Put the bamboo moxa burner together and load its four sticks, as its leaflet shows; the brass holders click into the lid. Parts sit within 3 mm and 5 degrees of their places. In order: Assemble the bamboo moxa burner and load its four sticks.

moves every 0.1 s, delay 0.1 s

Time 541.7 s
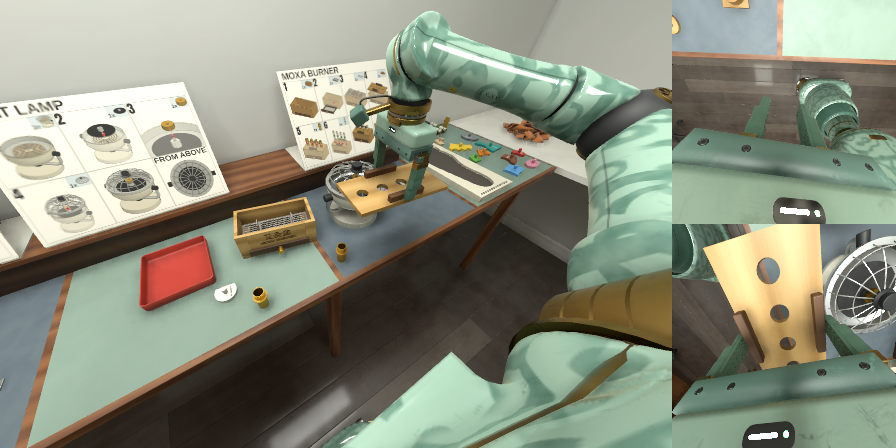C545 R525569348500600500457500590103e593529325 L383564242500600500594501535038e385503170 E468545

R447509486500502501500
R448513490500502501500
R449516492500502501500
R450521495500502501500
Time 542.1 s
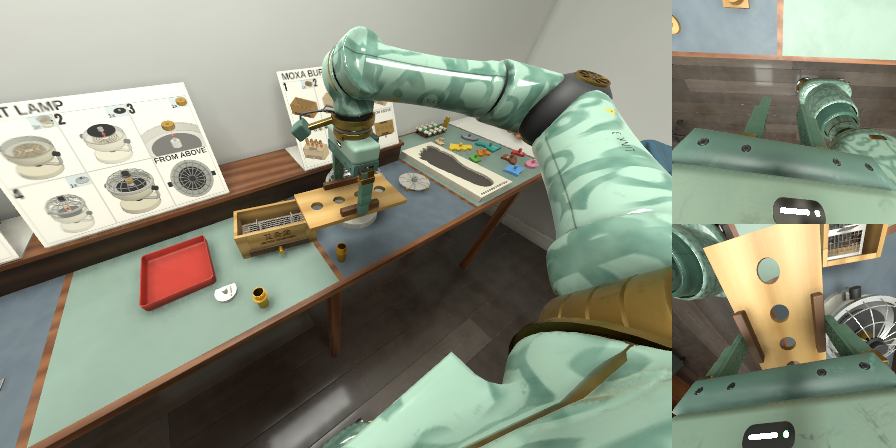C545 R503574342501600500460501592103e574527333 L383564242499600500594501535038e385503170 E468545

R451524498501502501500
R451526500501502501500
R452527501501502501500
R454527501500502501500
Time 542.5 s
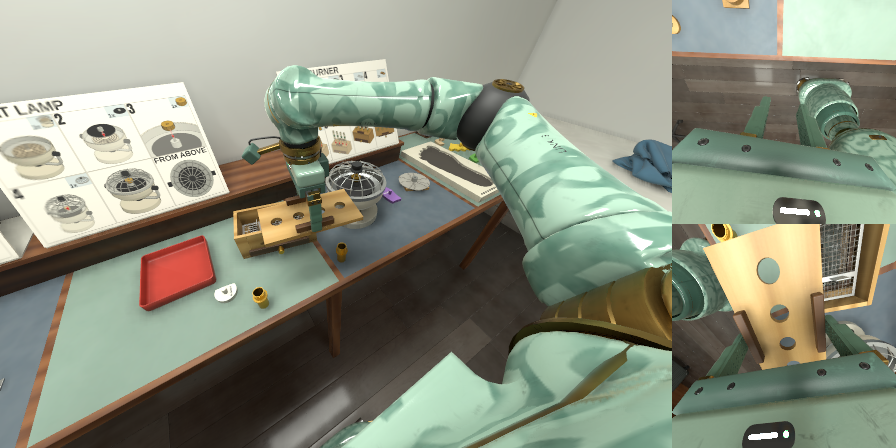C545 R481584341501600500463501593103e553531337 L383564242499600500594501535038e385503170 E468545

R456526500500502501500
R465520500501502501500
R475514501
R487507501
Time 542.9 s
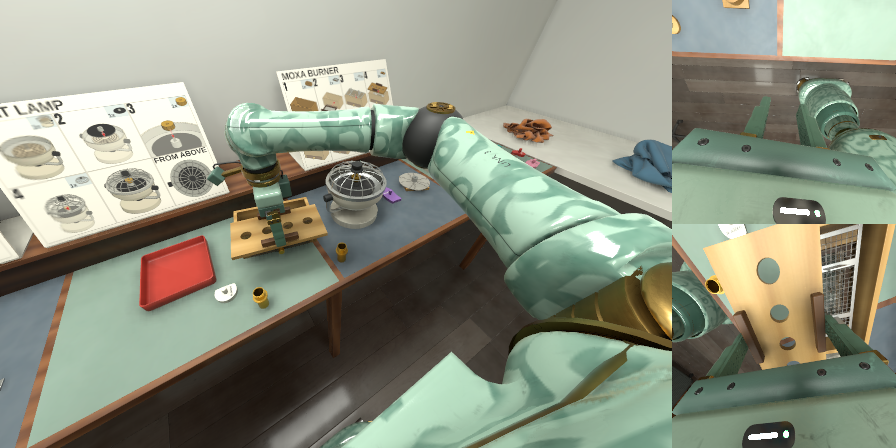C545 R463595341501600499466501594103e535538335 L383564242500600500594501535038e385503170 E468545

R496502500
hold
hold
R499498510499500499500
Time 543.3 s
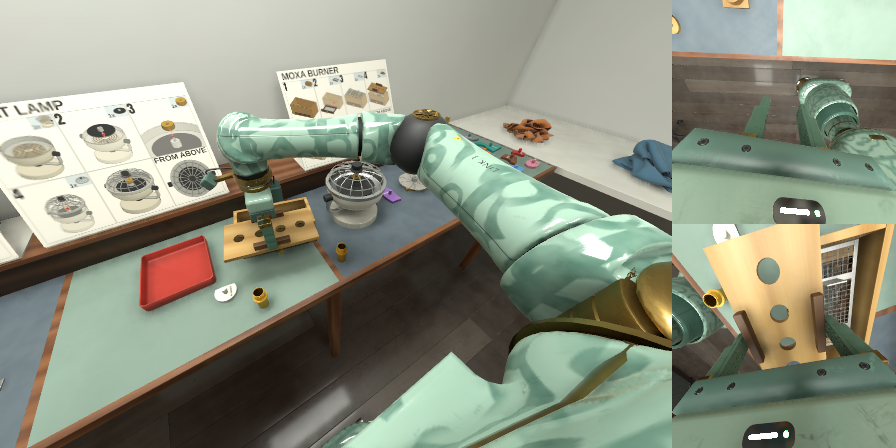C545 R459597341500600500466500594103e532540334 L383564242500600500594500535038e385503170 E468545

R497498521498500498500
R495498528498501497500
R495498533498501497500
R495497534498500497500
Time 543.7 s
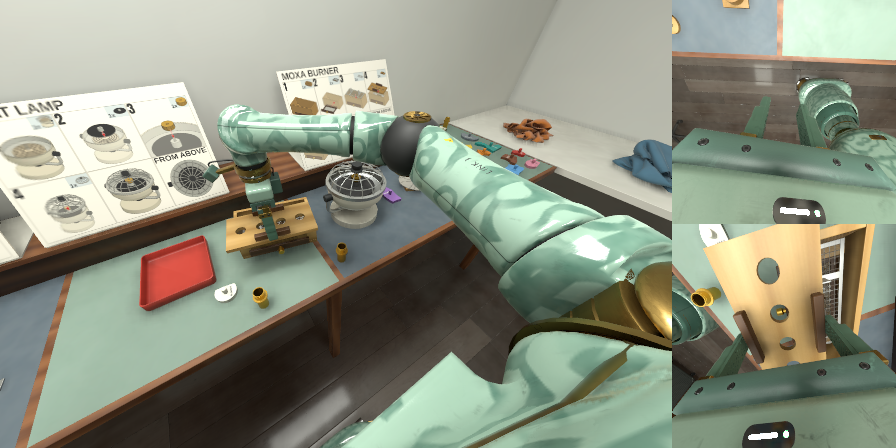C545 R458597349503600497467504594103e527540333 L383564242500600500594500535038e385503170 E468545

R495498531499500497500
R496502521500500498500
R498507511
R500507505
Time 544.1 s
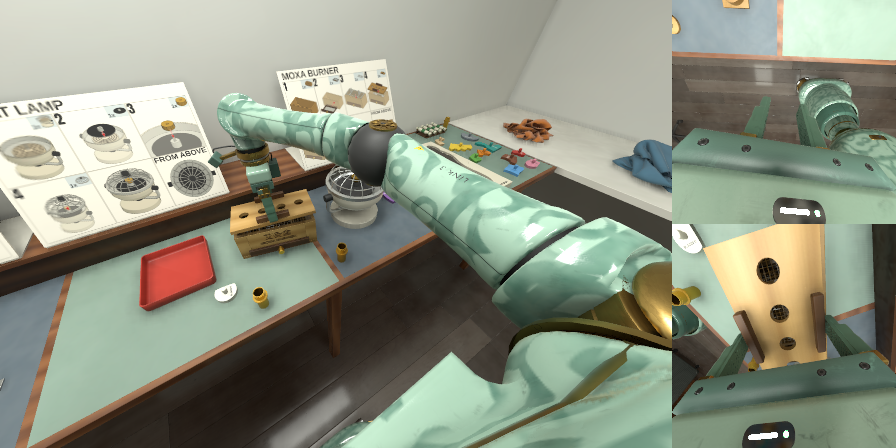C545 R456598361508599493468509594103e514541327 L383564242500600500594501535038e385503170 E468545

R500505502500500500500
R496502501
R493500501
R496501501503500502500
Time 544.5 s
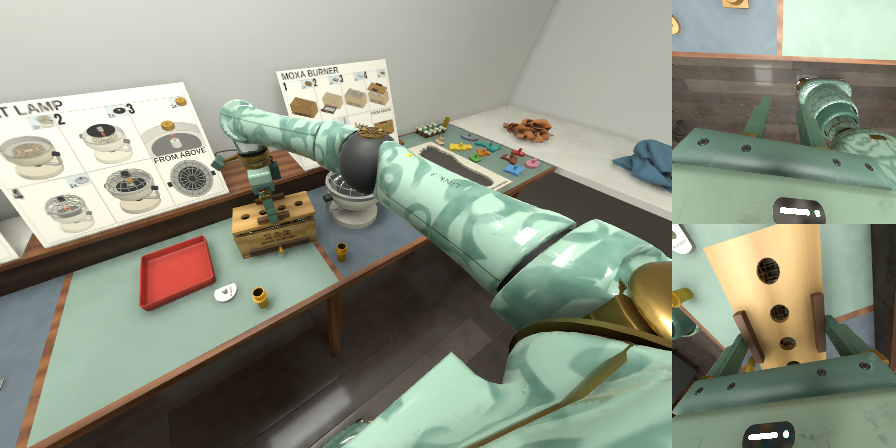C545 R455600363508599493468509594103e510543325 L383564242500600500594501535038e385503170 E468545

R499504500505500504500
R502506499504500506500
R502506499503500505500
R501505499502500503500
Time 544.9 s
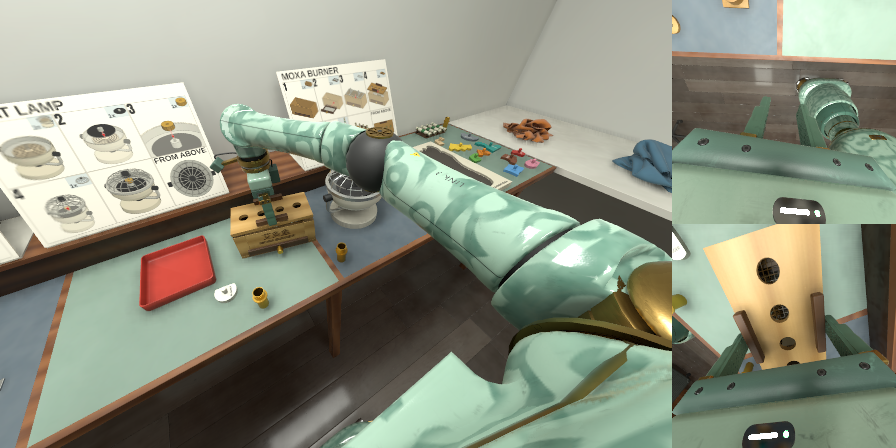C545 R454602363503600499467502594103e516544328 L383564242500600500594500535038e385503170 E468545

R501503498
R501503499
hold
hold
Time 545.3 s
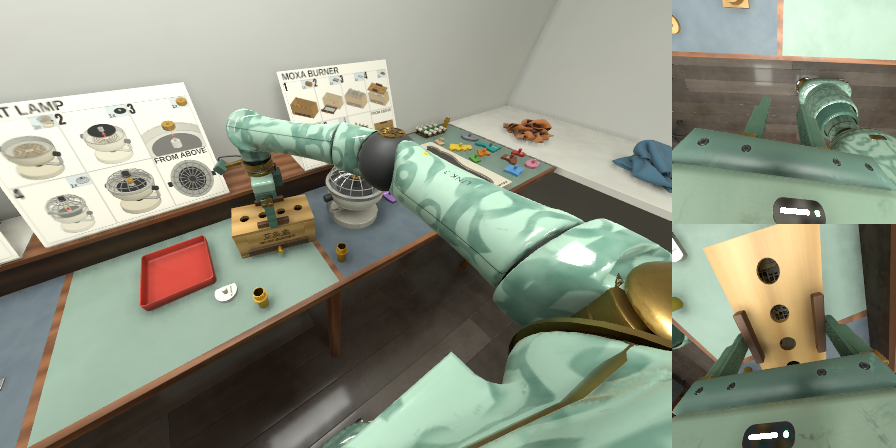C545 R455603363500600500467500595103e519545330 L383564242500600500594500535038e385503170 E468545

R500499500500500500500
hold
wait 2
R501500499500500500510
hold
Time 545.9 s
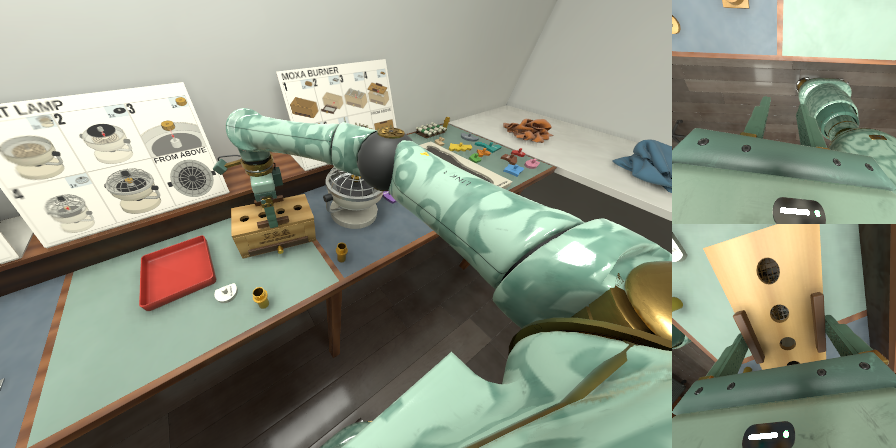C545 R455603363500600500467500595103e519545330 L383564242500600500594500535038e385503170 E468545

hold
R500499500
hold
R502491498501501500500
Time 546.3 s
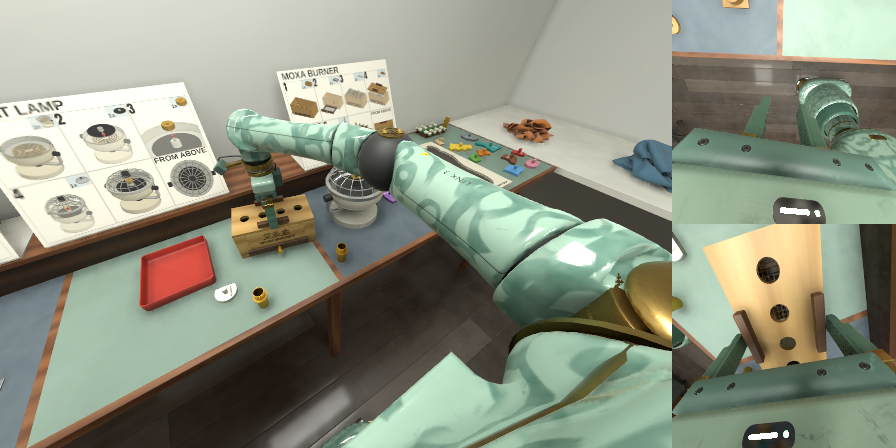C545 R455603363500600500467500595110e519545330 L383564242500600500594500535038e385503170 E468545

R505481497501502500500
R518479492500507500500
R533483485499513500481
R542488480499517500500
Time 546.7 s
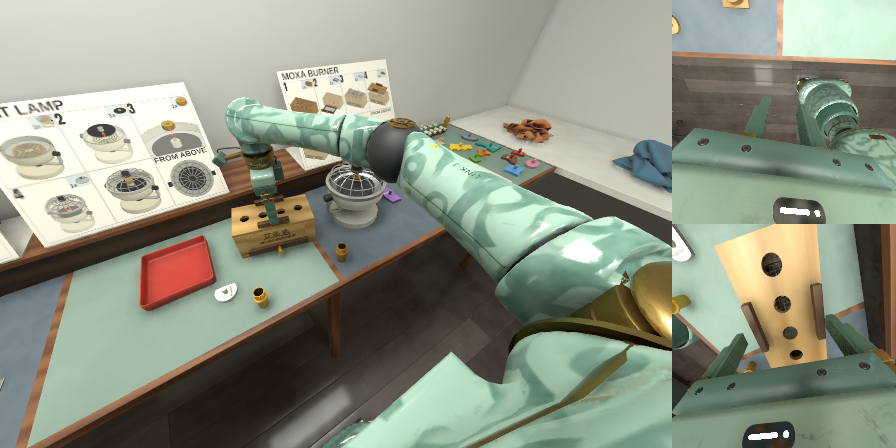C545 R458597361500600501472499596110e525541332 L383565242500600500594500535038e385503170 E468545

R544492479499518500467
R543497479499518500500
R542501479499518500484
R541508480498517499500
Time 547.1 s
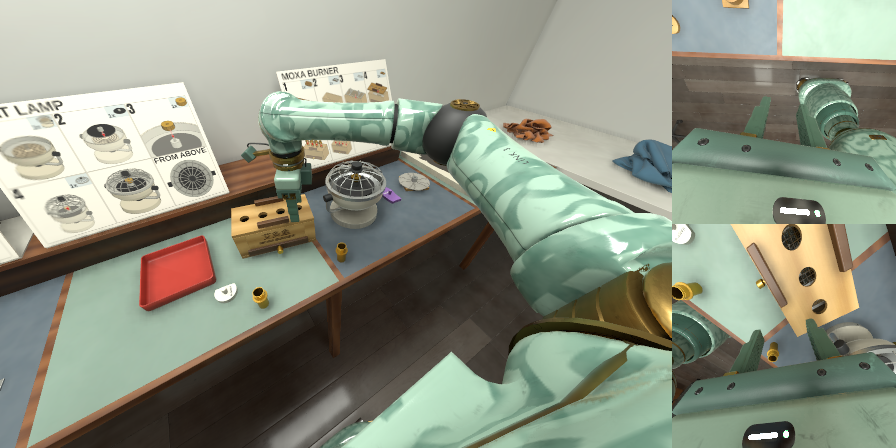C545 R476594353499600502499498600059e548537337 L383564242500600500594500535038e385503170 E468545

R539515481498517499500
R536523483499518499500
R532528485499517500500
R525525487499514500500
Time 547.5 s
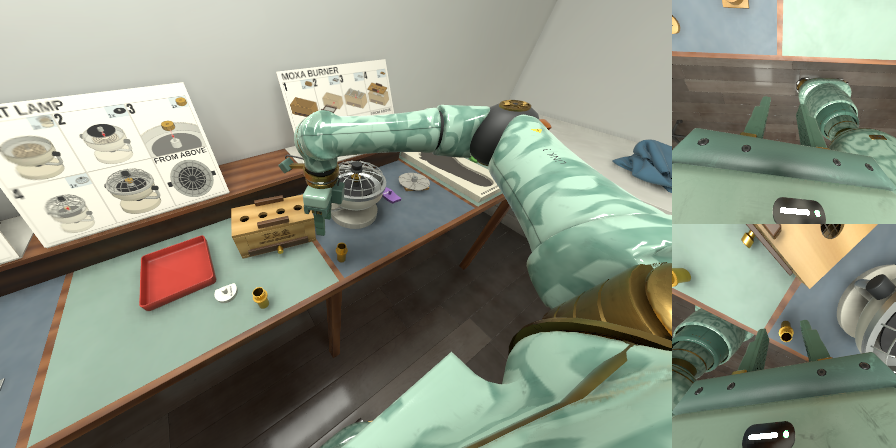C545 R493600345500600501525499597045e565538336 L383564242500600500594500535038e385503170 E468545

R518518491499510500500
R510510495499506500500
hold
hold
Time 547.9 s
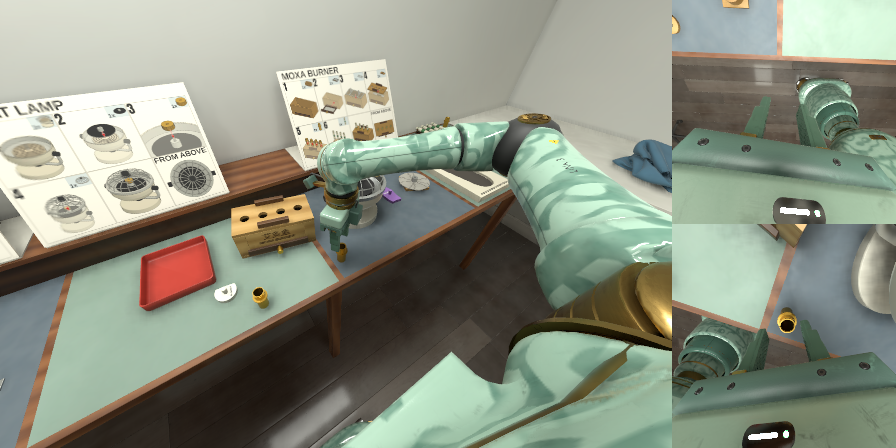C545 R501608341500600500540500592045e573541334 L383564242500600500594500535038e385503170 E468545

hold
R502509502
R503519503
R503520502
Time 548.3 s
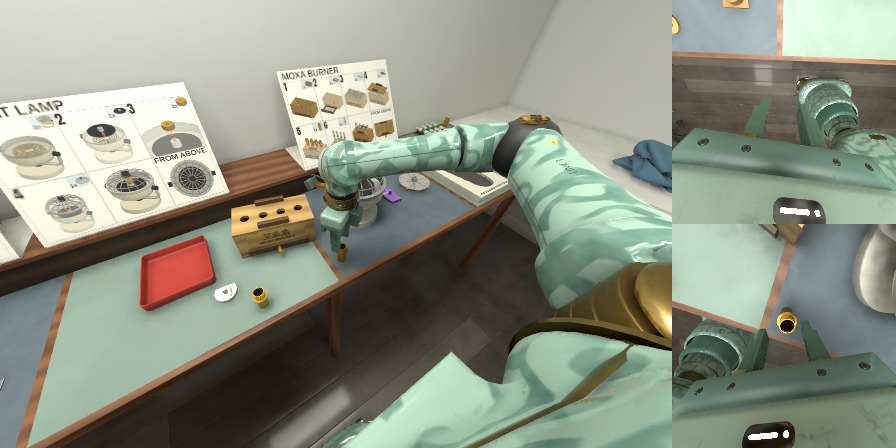C545 R502610341500600500540500591045e573542334 L383564242500600500594500535038e385503170 E468545

R501514501
R500507500
hold
hold
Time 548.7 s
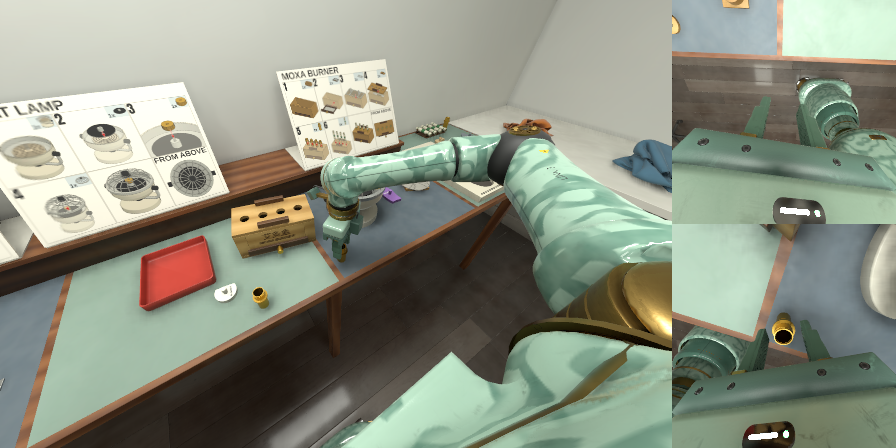C545 R502616342500600500540500591045e573545334 L383564242500600500594500535038e385503170 E468545

R500500500501500500460
R501500500501500500460
R501500499500500500467
hold
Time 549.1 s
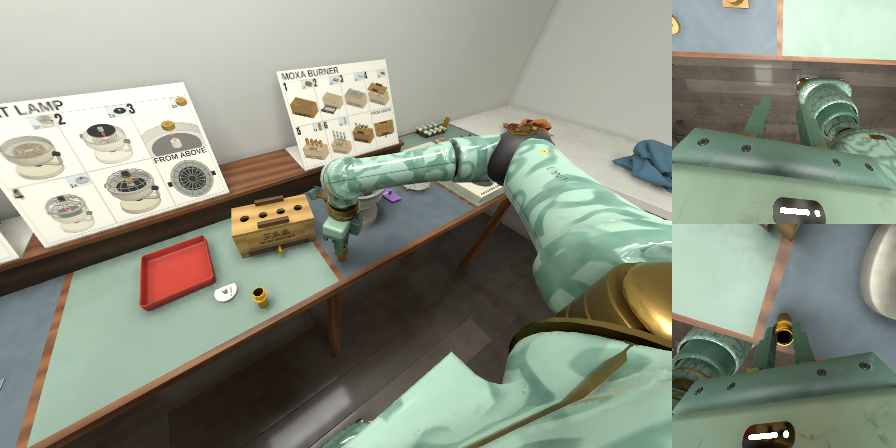C545 R502617342500600500540500591022e573546334 L383564242500600500594500535038e385503170 E468545

hold
hold
R498488501
R496475503500500501500
R491463508501499503500
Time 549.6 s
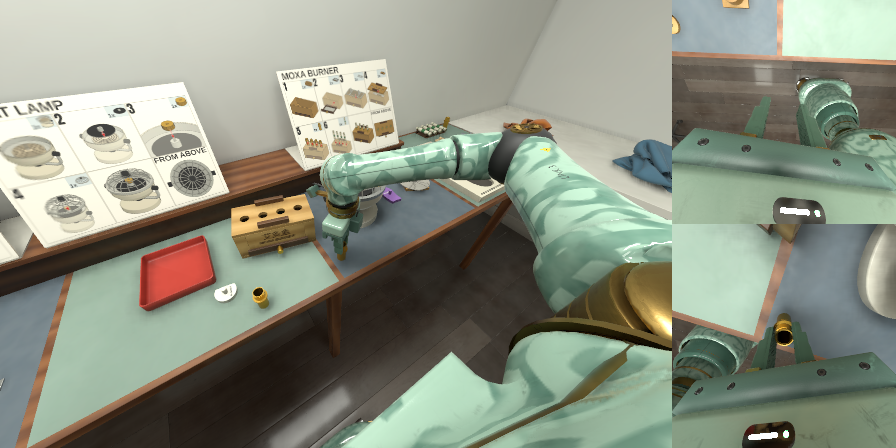C545 R502613342500600500541500591022e573545334 L383564242500600500594500535038e385503170 E468545

R486457512502499504500
R483455515502500505500
R480457518503500505500e489479502
R473470523503500505500
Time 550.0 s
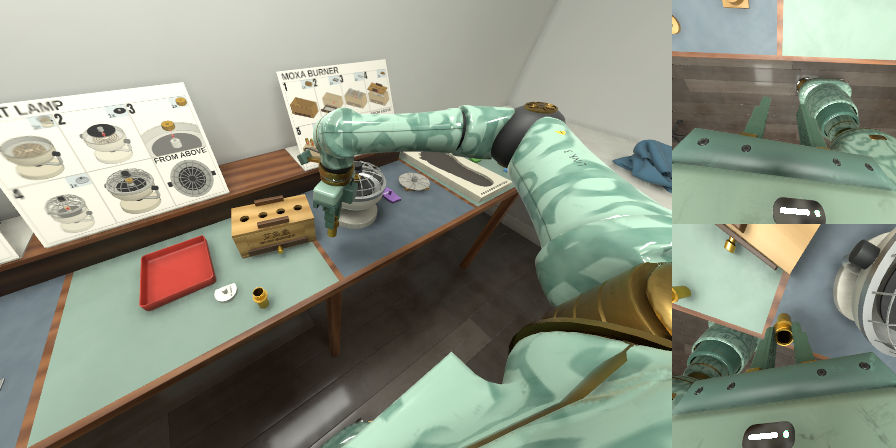C545 R495595348493600503540500592022e572537335 L383564242500600500594500535038e385503170 E468545

R467483530502500505500
R463495534503500506500
R464502533503500506500
R472504526503500504500
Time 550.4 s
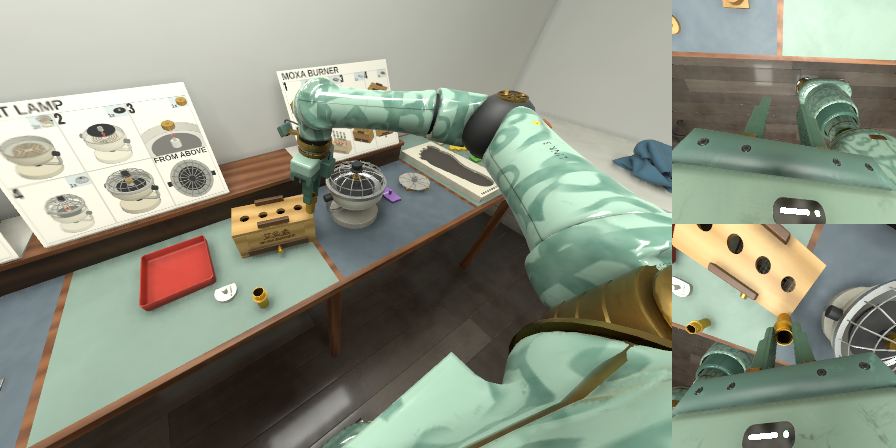C545 R479589363485599506540501592022e556535337 L383564242500600500594501535038e385503170 E468545

R481504517502500503500
R491503508
R498501503501501501500
hold
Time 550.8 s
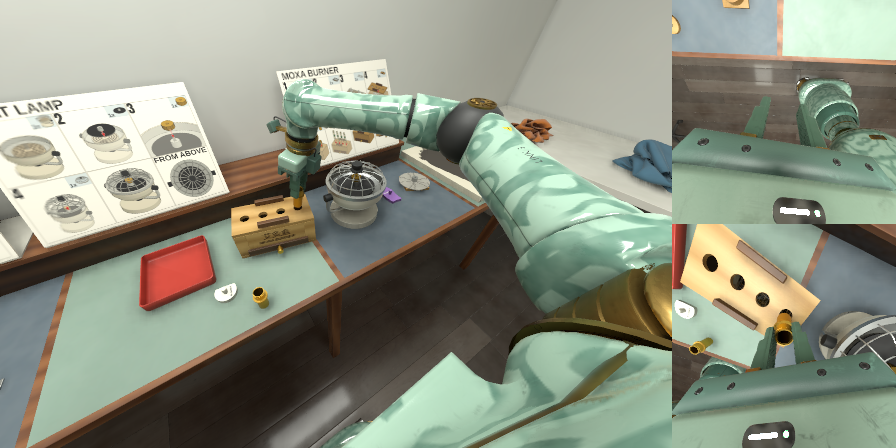C545 R474590368482598507540500592022e551537337 L383564242500600500594500535038e385503170 E468545

hold
R499504501
R498508502501500500500
R499508501
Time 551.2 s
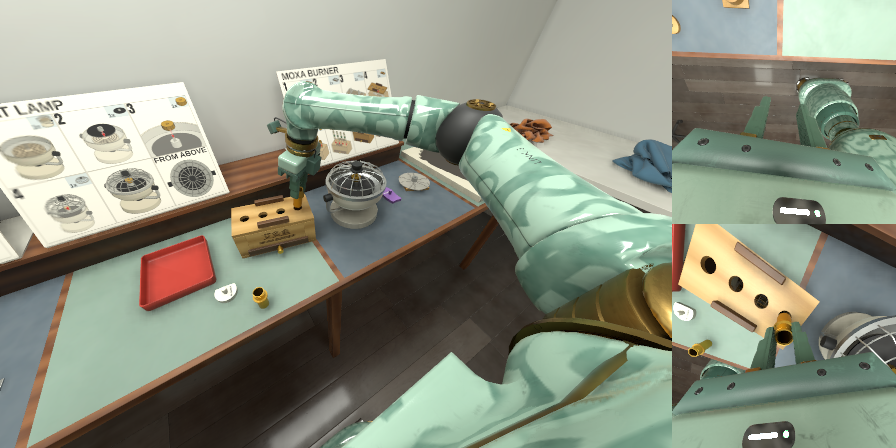C545 R473591368482598508540500591022e551537337 L383564242500600500594500535038e385503170 E468545

R500506500
R500503500498500496500
R498501500496500491500
R496502501495500488500
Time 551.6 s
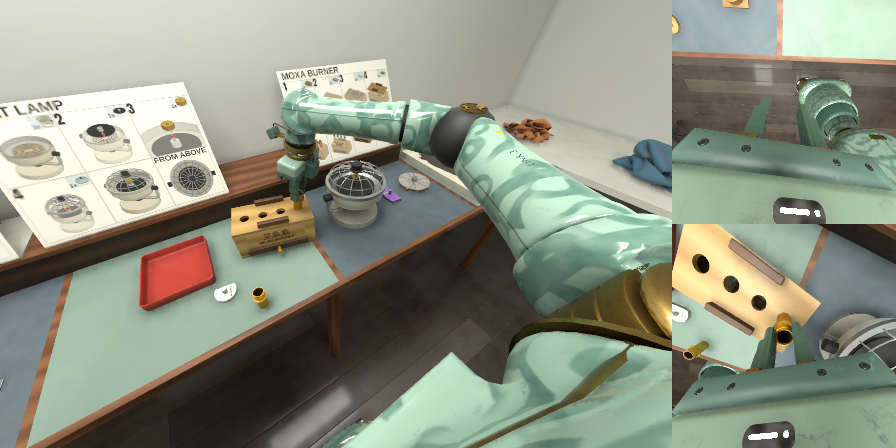C545 R473594368486599506540500592022e549538337 L383564242500600500594501535038e385503170 E468545

R496504502495500488500
R498507501497500493500
R500510500
R501514500
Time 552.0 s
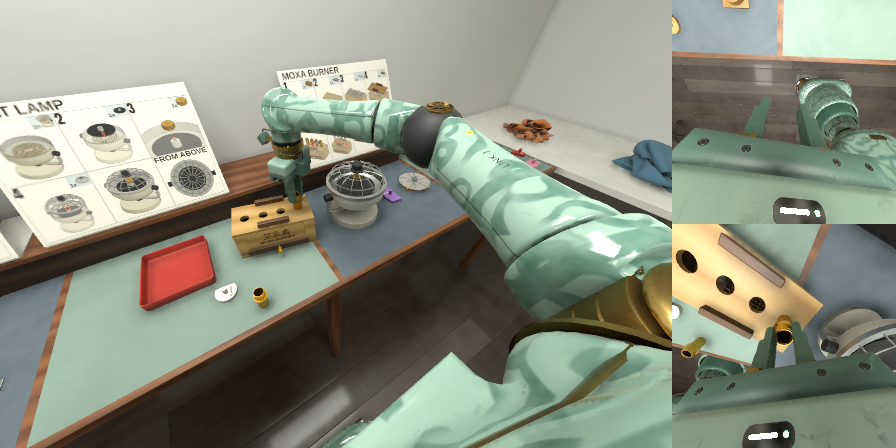C545 R472596369500600500540500592022e537538335 L383564242500600500594500535038e385503170 E468545

R500514500
R500512500
R500511499
R500509499
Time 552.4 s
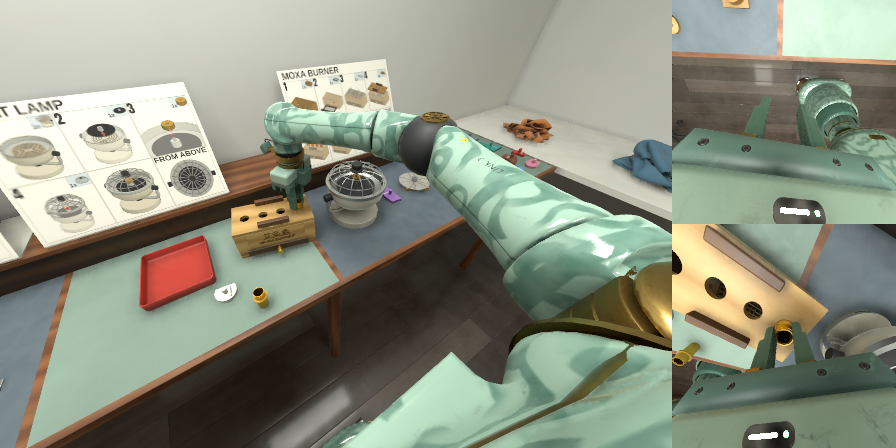C545 R472602369500600501540500592022e536541335 L383564242500600500594500535038e385503170 E468545

R500509500
R501510500
R501508500
R501504500500500499500
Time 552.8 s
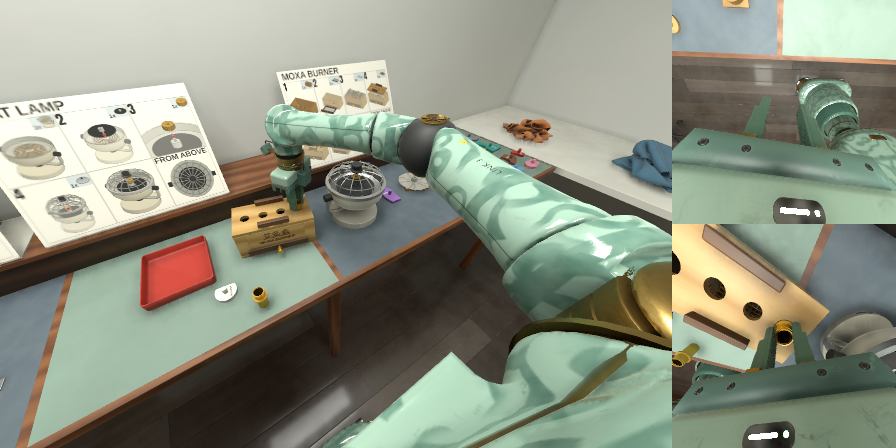C545 R471603370499600501540500592022e536542336 L383564242500600500594500535038e385503171 E468545

R501500500
hold
R501499499
hold
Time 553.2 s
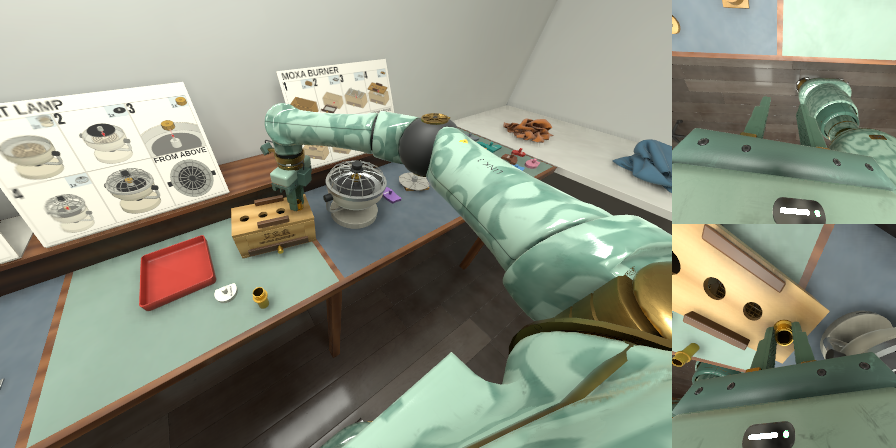C545 R472603369499600501540500592022e536541335 L383564242500600500594500535038e385503170 E468545

R500499500
hold
hold
R500499499500500500513
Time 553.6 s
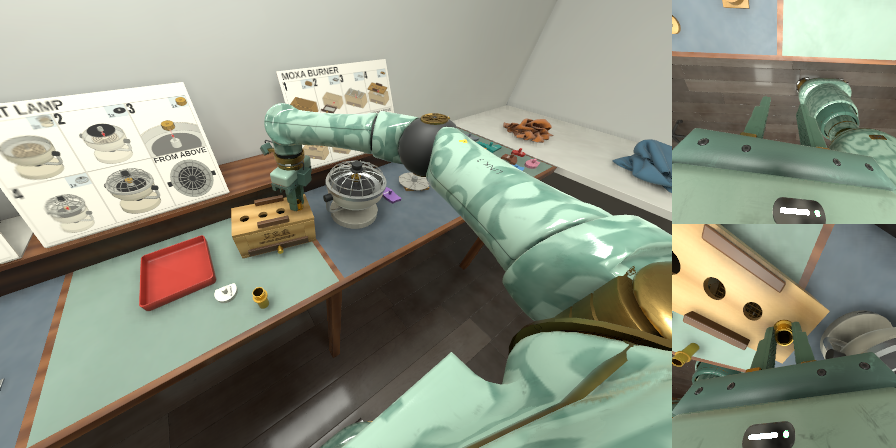C545 R471603369500600501540500592022e536541335 L383564242500600500594500535038e385503170 E468545

hold
R501500500
R501500500
R500497499
R500486498
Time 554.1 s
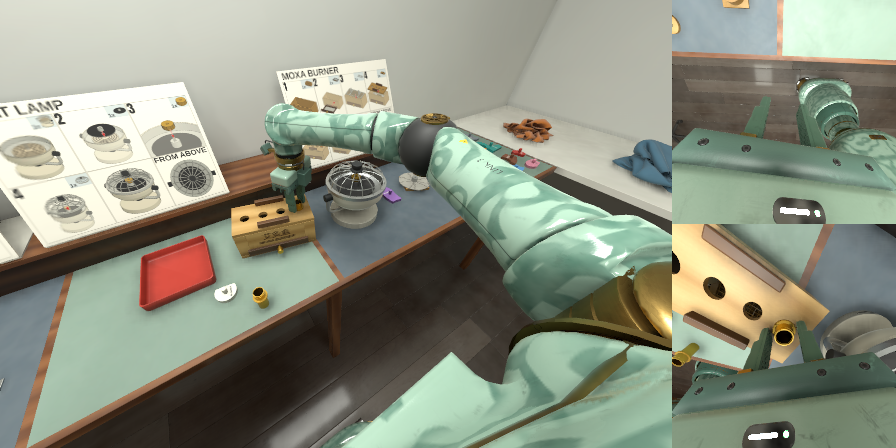C545 R472603369500600501540500592035e536542335 L383564242500600500594500535038e385503170 E468545

R499476494
R494477476
R489485458500500499504e505483499
R487493449
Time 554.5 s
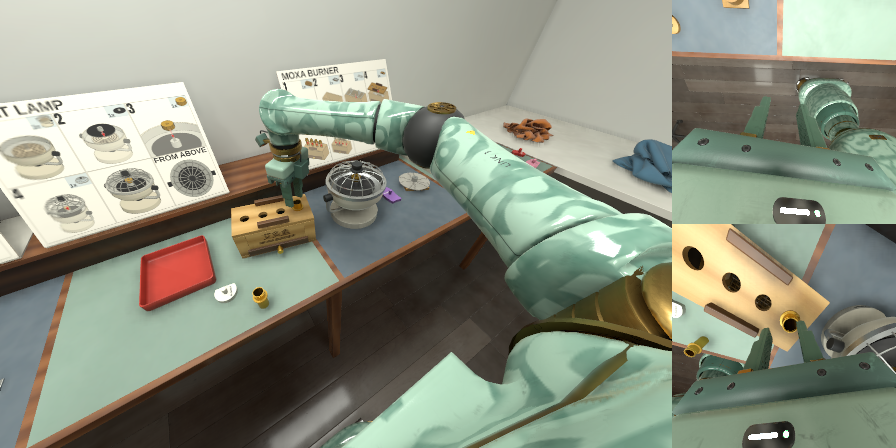C545 R470595364499600501540499592035e538537336 L383564242500600500594500535038e385503170 E468545

R486498446499500500503
R486502447
R487505448
R487511448
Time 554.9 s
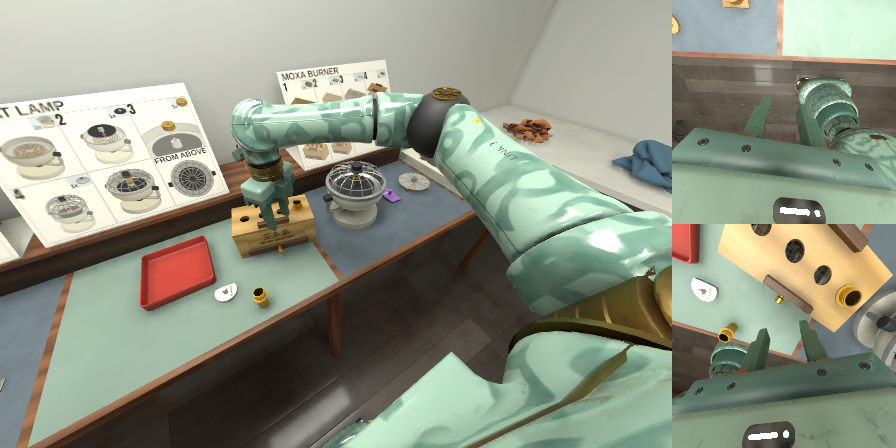C545 R464594342500600501540499592042e537533335 L383565242500600500594500535038e385503170 E468545

R486516449
R487522452
R489526458
R492523467
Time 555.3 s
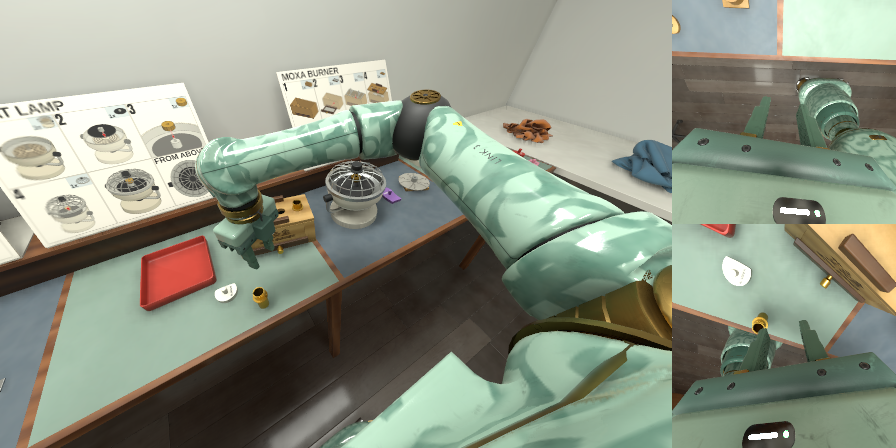C545 R458601320500600501540499592042e529534333 L383565242500600500594500535038e385503170 E468545

R494517478
R497509488
hold
hold
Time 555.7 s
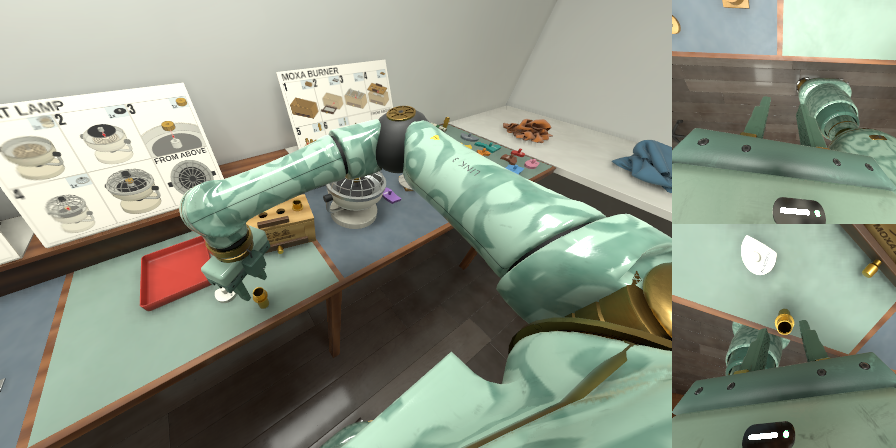C545 R455608309500600500540500592042e523538332 L383565242500600500594500535038e385503170 E468545

hold
hold
R502510499
R504519499
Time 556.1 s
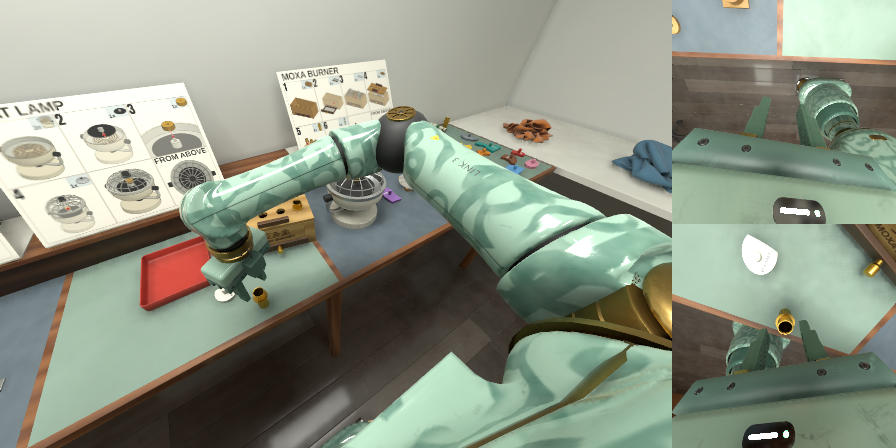C545 R455608309500600500540500592042e523538332 L383565242500600500594500535038e385503170 E468545

R503520500
R501514500
R500507499
hold
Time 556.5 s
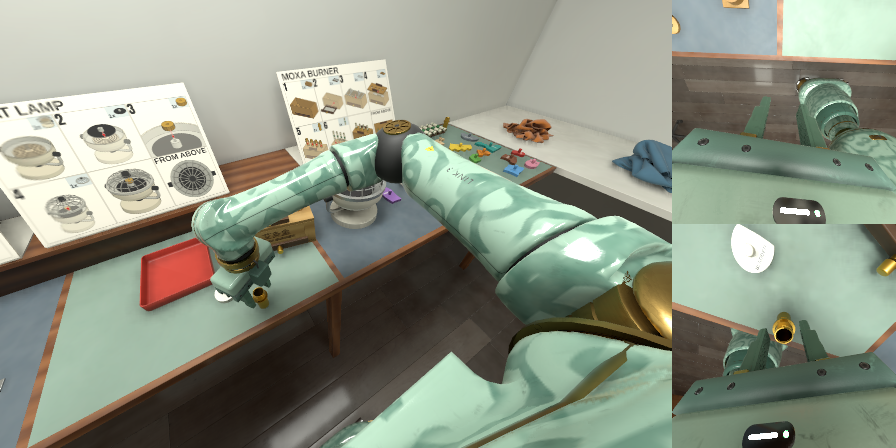C545 R456616309500600500540500592042e523543332 L383565242500600500594500535038e385503170 E468545

hold
R501500500499500500460
R501500500499500500460
R500499499500500500467
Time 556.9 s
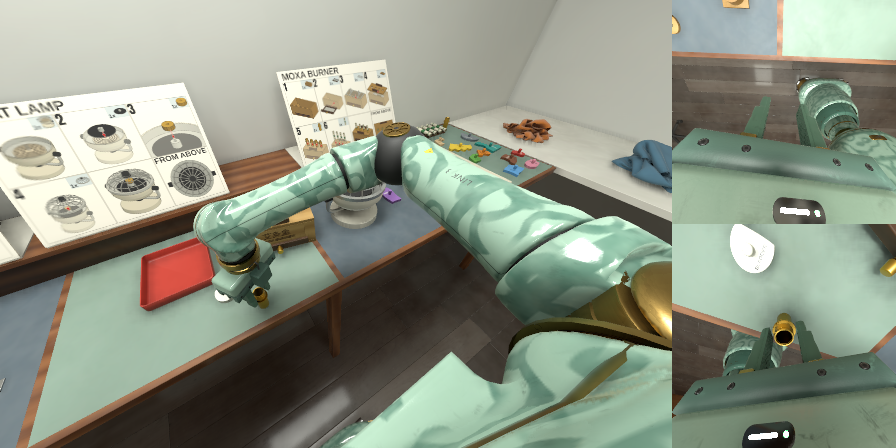C545 R456617309500600499540501592023e524543332 L383565242500600500594500535038e385503170 E468545

R500500499
hold
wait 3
R501489502
R501476506500500501500
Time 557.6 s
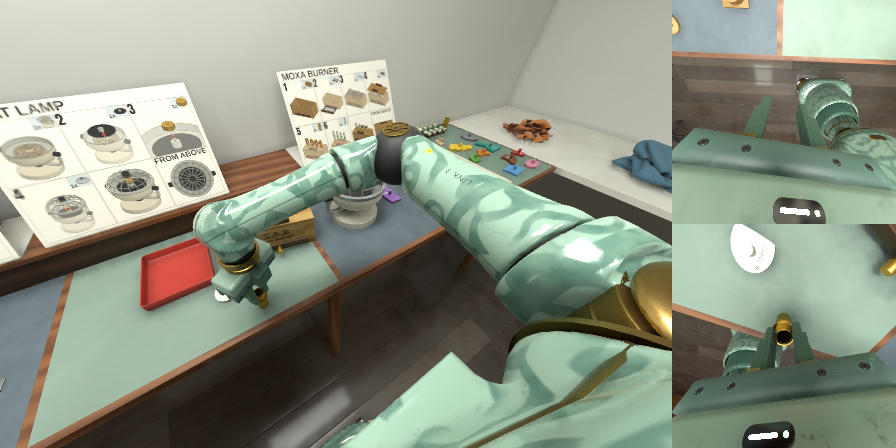C545 R456617309500600500540500592022e523543332 L383565242500600500594500535038e385503170 E468545

R501465513501500502500
R502461520502500502500
R502457524502500503500
R503458526501500503500
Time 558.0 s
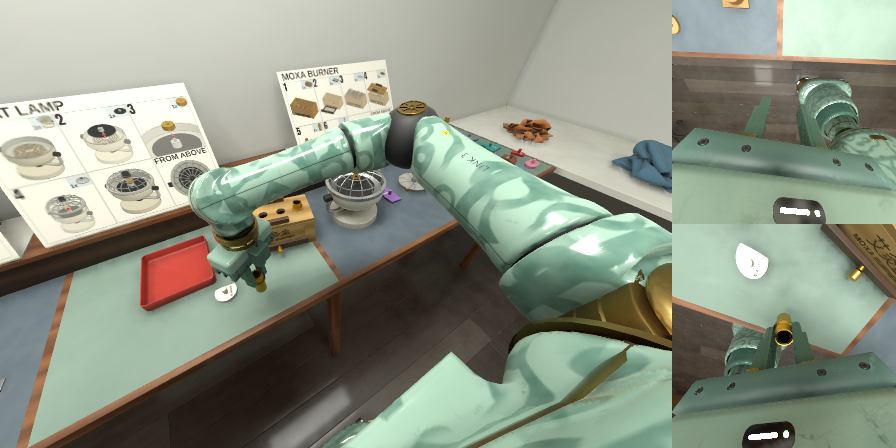C545 R457603315497600501540500592022e528535333 L383565242500600500594500535038e385503170 E468545

R504463531501500503500
R504469536502500504500
R504477542502500504500
R505486546502500504500
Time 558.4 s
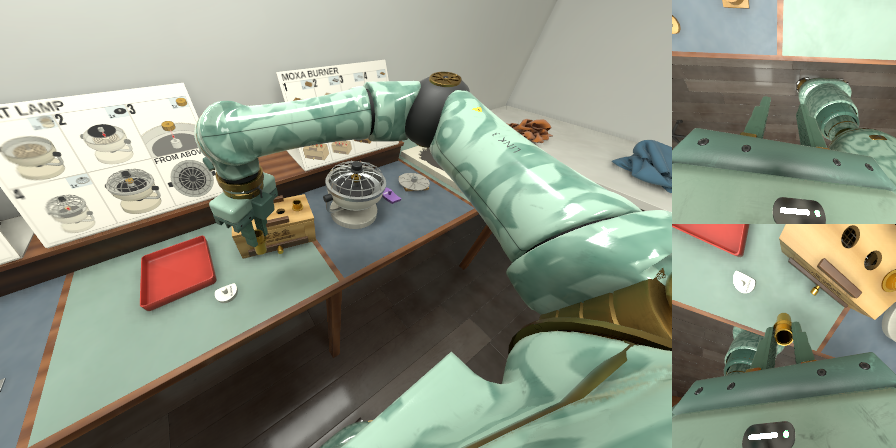C545 R458587329491600503540501592022e535528334 L383565242500600500594500535038e385503170 E468545

R505493549502500504500
R505499549503500503500
R505507546503500503500
R505514542502500504500
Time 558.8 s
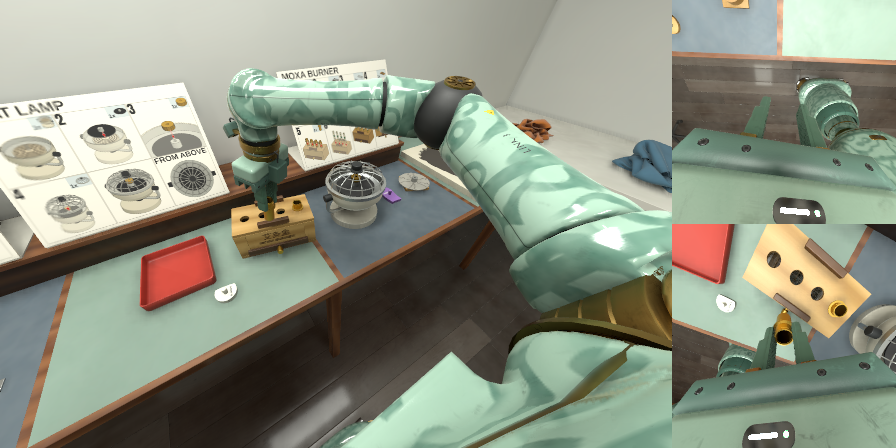C545 R460583350486599505540501592022e539530335 L383565242500600500594500535038e385503170 E468545

R503517531502500503500
R502515520502500502500
R501508508
hold
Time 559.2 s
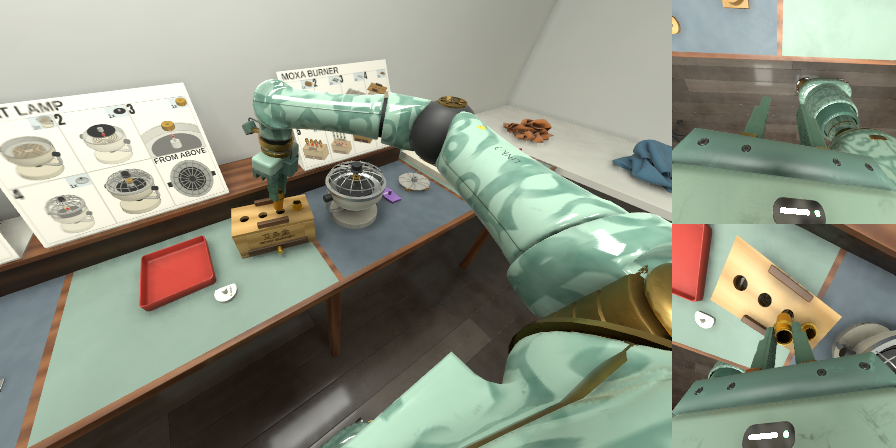C545 R462590364483598507539500592022e540536336 L383565242500600500594500535038e385503170 E468545

R500500499
hold
hold
R500504499
R500508500
